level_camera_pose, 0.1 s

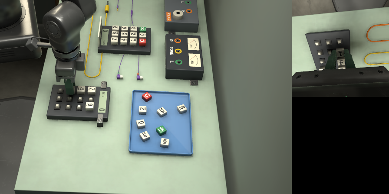R -161 911 855, 1 100 0, 1 0 100, 20. Camera 954, 4 74 67, 100 -5 0
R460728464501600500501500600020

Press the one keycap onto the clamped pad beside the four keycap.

R460728464500600500501500600030
